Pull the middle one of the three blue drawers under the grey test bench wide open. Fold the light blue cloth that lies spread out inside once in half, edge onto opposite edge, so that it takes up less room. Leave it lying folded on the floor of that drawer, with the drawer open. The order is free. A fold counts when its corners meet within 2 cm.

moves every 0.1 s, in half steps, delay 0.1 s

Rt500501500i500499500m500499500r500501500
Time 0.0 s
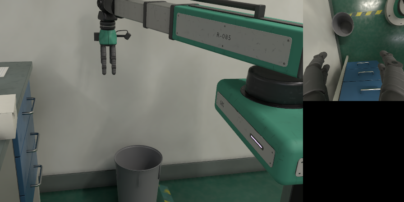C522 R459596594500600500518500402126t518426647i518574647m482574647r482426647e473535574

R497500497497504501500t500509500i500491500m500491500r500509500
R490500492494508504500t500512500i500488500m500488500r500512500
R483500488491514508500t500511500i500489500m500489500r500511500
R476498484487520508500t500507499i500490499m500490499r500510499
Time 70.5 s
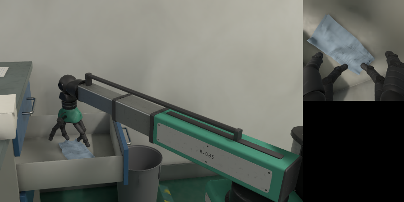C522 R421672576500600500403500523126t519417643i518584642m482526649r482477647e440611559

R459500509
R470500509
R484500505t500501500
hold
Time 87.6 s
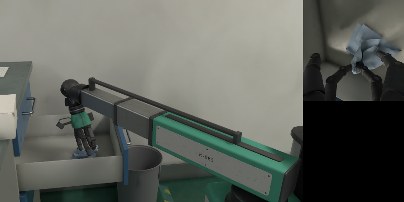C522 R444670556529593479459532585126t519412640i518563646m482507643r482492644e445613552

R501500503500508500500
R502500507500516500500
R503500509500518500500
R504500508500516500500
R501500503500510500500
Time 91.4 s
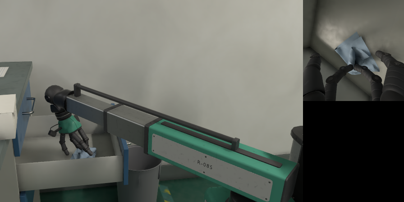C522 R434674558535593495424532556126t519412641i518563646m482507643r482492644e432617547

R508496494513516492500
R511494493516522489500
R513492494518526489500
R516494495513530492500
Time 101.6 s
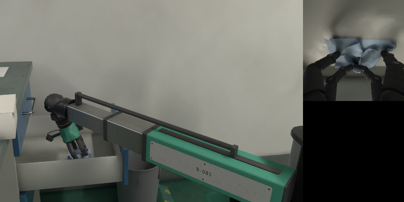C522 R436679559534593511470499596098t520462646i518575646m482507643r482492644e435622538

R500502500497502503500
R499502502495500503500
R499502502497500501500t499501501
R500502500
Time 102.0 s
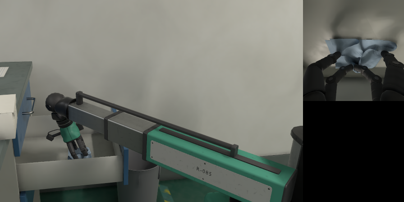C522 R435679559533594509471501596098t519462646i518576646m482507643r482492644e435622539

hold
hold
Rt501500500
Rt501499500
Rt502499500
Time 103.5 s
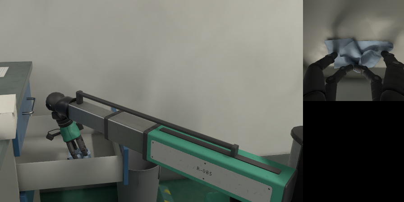C522 R435679559533594507472502596108t517452650i518576646m482507643r482492644e435621540

Rt506485498
Rt505485497
Rt501488498
Rt497495500
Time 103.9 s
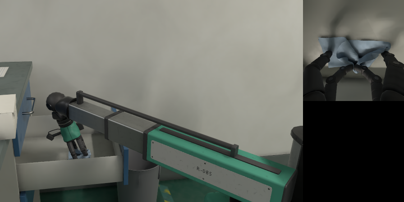C522 R435679559532594507471502596123t522437648i518576645m482507643r482492644e436622540

Rt496498501
Rt498498501
Rt499496500
Rt500495499
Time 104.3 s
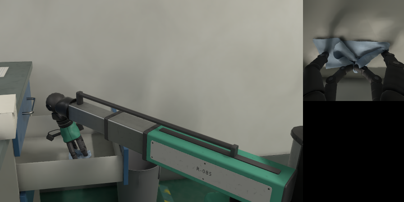C522 R435679559532594509471501596126t519431648i518576645m482507643r482492644e436622539

Rt500494498
hold
hold
hold
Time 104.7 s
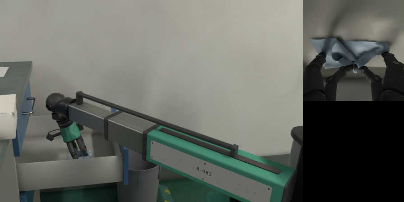C522 R435679559533594509471501596126t518424646i518576646m482507643r482492644e436622539

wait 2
R500492500e500492500
R500480500e500480500
R500468500e502468501
R500470500e502468501
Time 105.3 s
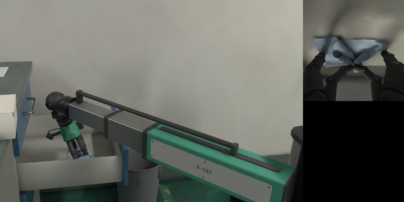C522 R435677559533594509471501596126t518423646i518576646m482507643r482492644e436620539

R500482500e502482501
hold
hold
R503502503492502499500
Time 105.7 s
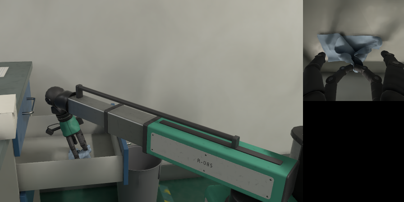C522 R435673559533594509471501596126t518423646i518576646m482507643r482492644e436615539

R506500506484504499500
R506500508477506499500
R506498506473506499500
R506500508471504505500
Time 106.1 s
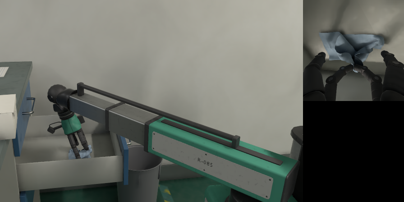C522 R436673560533594498474511596126t518423646i518576646m482507643r482492644e436615546

R504500508473504512500
R502500507477502511500
R501498504482500509500
R501498503489500507500
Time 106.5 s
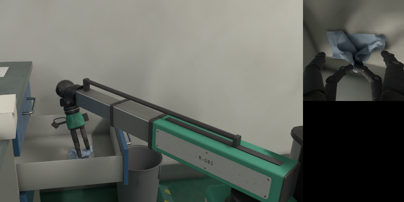C522 R437673561527594479475528592126t518423646i518576646m482507643r482492644e439615558

hold
hold
hold
R498502499
R500508500
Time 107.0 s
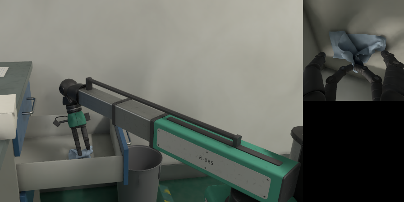C522 R437673561524593474474532591126t518423646i518576646m482507643r482492644e441615560

R500510500
R500508500
hold
hold
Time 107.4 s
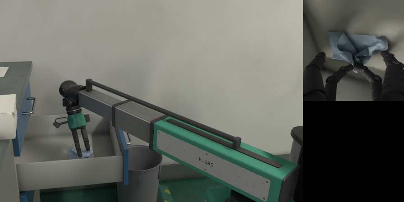C522 R437674561524594474474532591126t518423646i518576646m482507643r482492644e441617560

Ri500501500
hold
R499498502i500502500
R492498512499492497500
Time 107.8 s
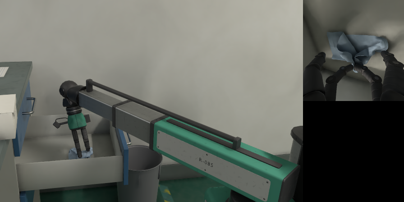C522 R437675561524594475474531591126t518423646i518576646m482507643r482492644e441617560

R486498523497482497500
R483500526498474499500
R484500524498470499500i500499499
R485500518499468497500i500500498
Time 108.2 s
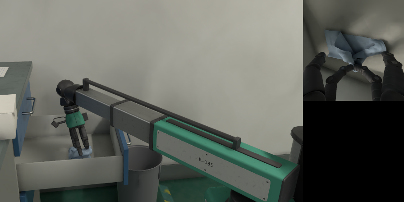C522 R435675565527594478463531587126t518423646i518577646m482507643r482492644e437617562

R486500516499468497500i500501498
R487500515500470500500i500501499
R489500513500474500500i500501500
R493498508500484500500i500497503
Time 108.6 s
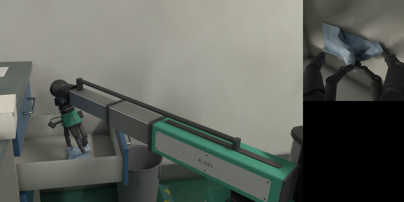C522 R432675569532593485444532576126t518423646i518577644m482507643r482492644e431617562

R497500503500494500500i500494504
R500500500i500494504
Ri500497502
hold
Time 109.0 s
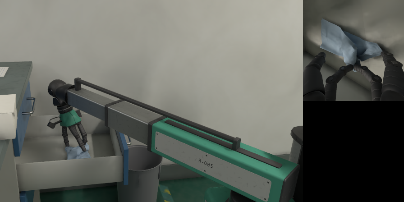C522 R431675570532594488438531572126t518423646i518575647m482507643r482492644e430617562

R501500496505500497500i500500499
R502502494514502496500i500505496
R505500491518510496500i500506495
R509500492522518497500i500503497
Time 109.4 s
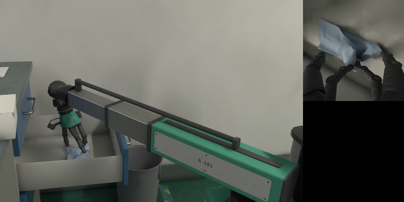C522 R431675570532595493438526574126t518423646i518575646m482507643r482492644e431617558

R510500495521524501500i500499501
R511500497516528501500
R511500499515530501500i500498502
R508500501516532501500
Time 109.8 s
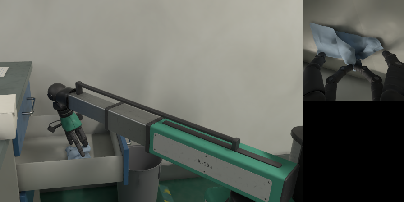C522 R433675569532595502452515587126t518423646i518578644m482507643r482492644e433617552

R508500501516532501500
R508498503515530501500
R505498504511526499500
R503498503509522499500
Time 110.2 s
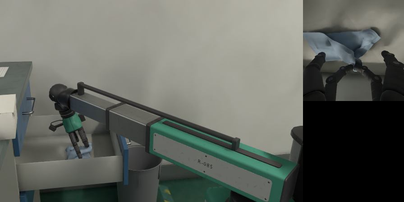C522 R435675569532594505474503597126t518423646i518577645m482507643r482492644e435617551

R502498501507512498500
hold
R500500500
hold
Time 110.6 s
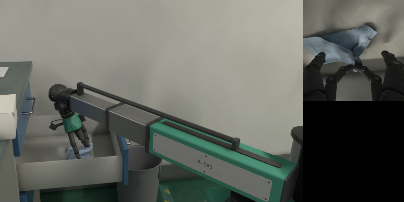C522 R436675570534594507484499599126t518423646i518577645m482507643r482492644e434617550

Ri500495501
Ri500493501
Ri500482505
Ri500482504
Ri500482503
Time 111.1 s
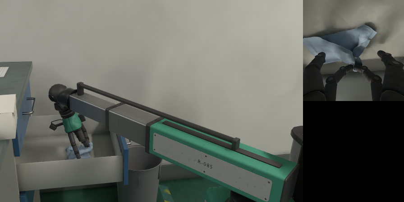C522 R436675570534594507484499599125t518423646i518564649m482507643r482492644e434617550

Ri500481502
Ri500481501
Ri500483500
Ri500488499
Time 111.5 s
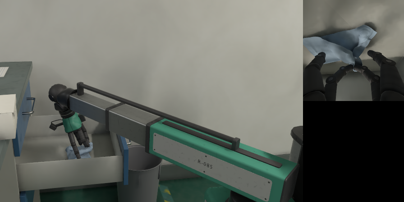C522 R436675570534594507484499599102t518423646i518541651m482507643r482492644e434617550

Ri500491498
Ri500493497
Ri500494497
Ri500495497
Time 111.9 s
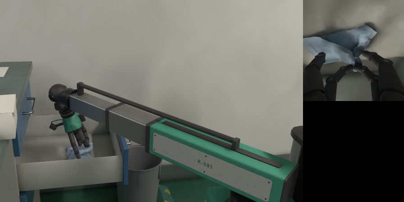C522 R436675570534594507484499599090t518423646i518529648m482507643r482492644e434617550

hold
R499500496502500501500
R501500490
R501500492502500501500
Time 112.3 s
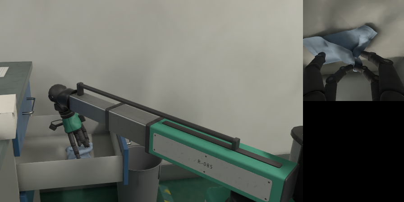C522 R436675569534594507484498599086t518423646i518525646m482507643r482492644e434617550

hold
R500500500
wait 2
R500508500e501508498
R500518500e501518498
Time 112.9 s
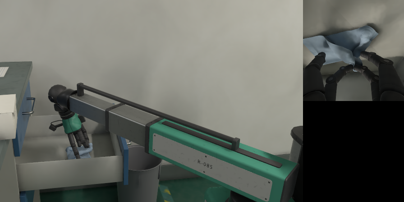C522 R436675568533594508484497599086t518423646i518525646m482507643r482492644e435617548

R500524500e501524498
R500518500e501518498
hold
hold
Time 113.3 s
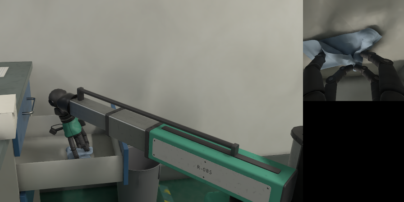C522 R436679568533594508484497599086t518423646i518525646m482507643r482492644e435621548

hold
R500500500498500499500
hold
R500500500498500499500
hold
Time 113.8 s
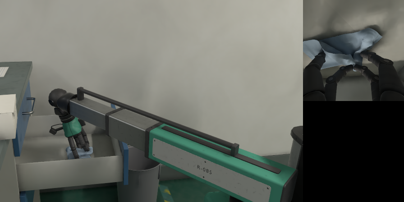C522 R436679568534594507484498599086t518423646i518525646m482507643r482492644e435621549

hold
hold
R500504500
hold
hold
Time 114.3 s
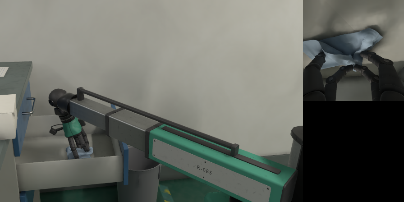C522 R436679568534594507484499599086t518423646i518524646m482507643r482492644e435621549

Ri500500502
hold
Ri500499502
Ri500500502
R501502498
Ri500515501
Ri500518502
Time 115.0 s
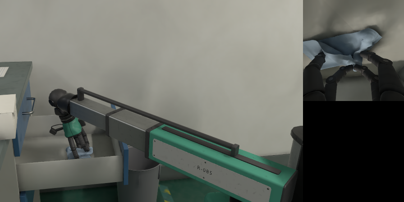C522 R436679568533594507484498599085t518423645i518524646m482507643r482492644e435622549

hold
Ri500517501
Ri500518501
Ri500518501
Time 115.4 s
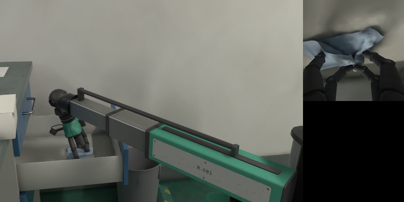C522 R436679568533594507484498599091t518423645i518530646m482507643r482492644e435622548

Ri500518500
Ri500518499
Ri500518499
Ri500518497
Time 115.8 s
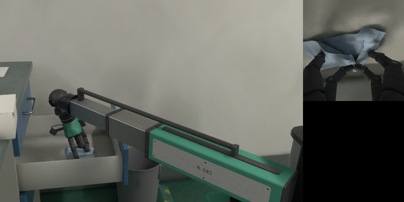C522 R436679568533594507484498599108t518423645i518547646m482507643r482492644e435622548

Ri500512499
Ri500503501
Ri500499502
R500498500i500499502
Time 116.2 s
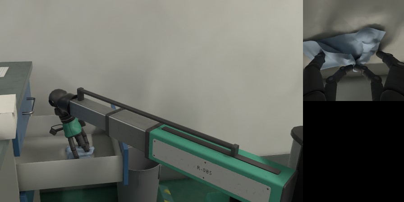C522 R436679568534594506484499599125t518422645i518563644m482507643r482492644e435622549

R500488500i500501501e500488500
R500478500i500503501e500478500
R500476500i500503500e500476500
Ri500504500
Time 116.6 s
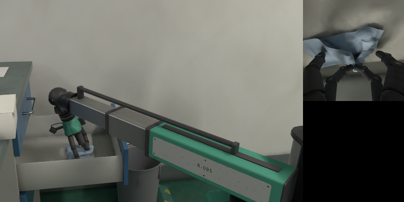C522 R436677568534594506484499599125t518423645i518564646m482507643r482492644e435619549

Ri500504500
hold
hold
R513500500500506500500
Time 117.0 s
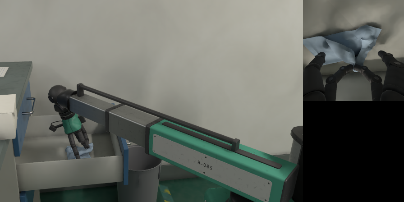C522 R436675568534594506484499599126t518423645i518569646m482507643r482492644e435618549

R526500498500510500500
R530500497500512500500
R528500499500510500500
R519500500500506500500
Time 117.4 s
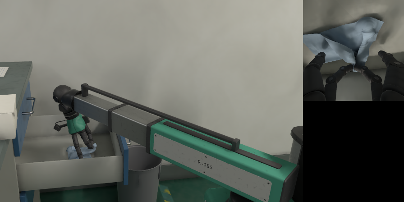C522 R441675568534594504491499600126t518423645i518569646m482507643r482492644e439618549

hold
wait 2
Ri500490501
Ri500482504
Ri500482503
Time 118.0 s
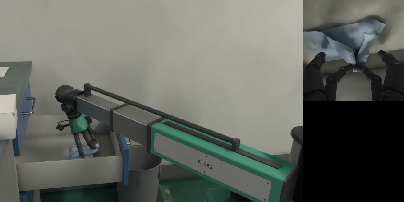C522 R443675568534594504493499600126t518423645i518567647m482507643r482492644e441618550

Ri500482502
Ri500486500
Ri500489499
Ri500492498
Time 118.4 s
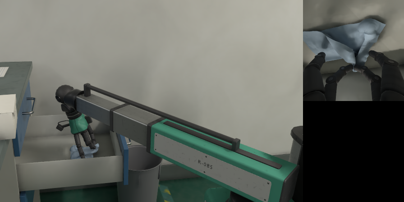C522 R442675568534594504493499600106t518423645i518544650m482507643r482492644e441618550

Ri500493498
Ri500494498
hold
hold
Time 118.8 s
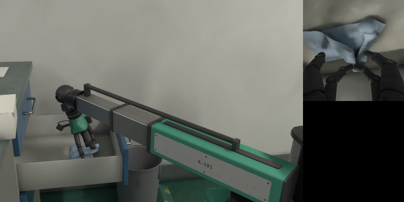C522 R442675568534594504493499600096t518423645i518535647m482507643r482492644e441618550

R500504500
R500514500e499514502
R500522500e499522502
R500520500e499520502
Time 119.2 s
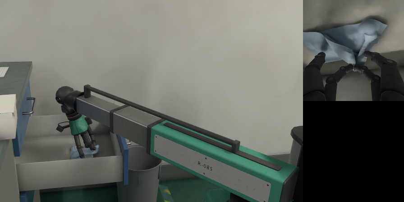C522 R442677568534594504493499600095t518423645i518533647m482507643r482492644e441619550

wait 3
Ri500500501
hold
Ri500499502
hold
hold
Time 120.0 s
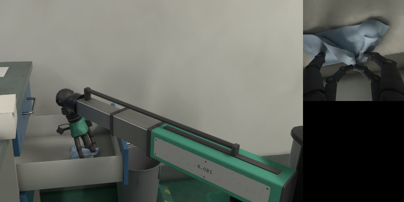C522 R442679568534594504493498600094t518423645i518533647m482507643r482492644e441621549

hold
Ri500500501
R500502500
Ri500501500
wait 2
Ri500501500
Ri500506500
Ri500518500
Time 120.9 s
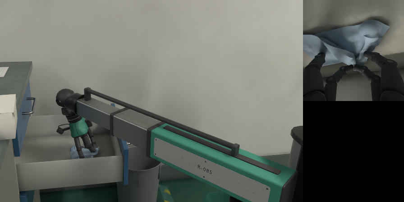C522 R443679568534594504493498600095t518423645i518533646m482507643r482492644e441622549

hold
Ri500518499
Ri500518498
Ri500517497
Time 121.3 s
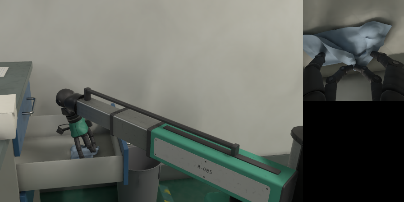C522 R442679568534594504493498600113t518423645i518551646m482507643r482492644e441622550

Ri500507500
Ri500501502
hold
Ri500501501
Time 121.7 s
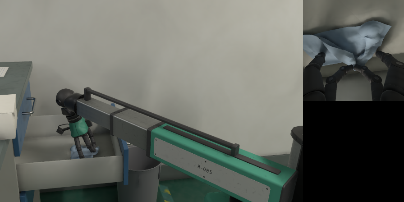C522 R442679568534594504493499600123t518423645i518562646m482507643r482492644e441622550

Ri500503501
Ri500504500
Ri500504500
Ri500504500
R500494500e500494500
R500480500e500480500
R500470500e500470500
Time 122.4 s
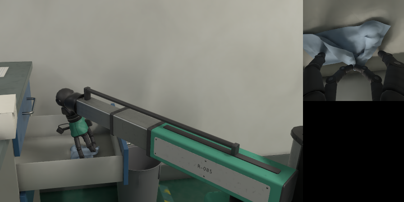C522 R442678568534594504493499600126t518423645i518569647m482507643r482492644e441621550

R500472500e500472500
R500484500e500484500
hold
hold
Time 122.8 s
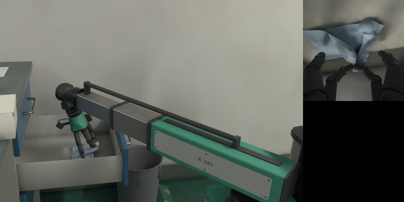C522 R442673568534594504493499600126t518423645i518569647m482507643r482492644e441616550

R492502506499488502500
R482502511499474502500
R478502514499468504500
R478504514499466504500
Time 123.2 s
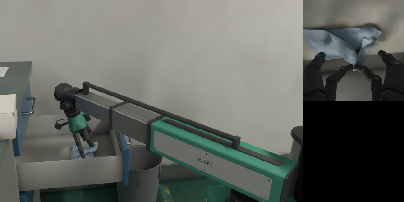C522 R440674569532594507480499598126t518423645i518569647m482507643r482492644e440616549

R478504514499466504500
R477502513499466504500
R477502513498466506500
R478504509496466507500
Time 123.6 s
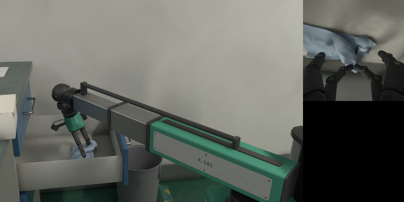C522 R435675573527595514456499590126t518423645i518569647m482507643r482492644e438616549

R477506505493466508500r500510495
R477506505493468508500
R477506505492468510500
R476506503492468510500
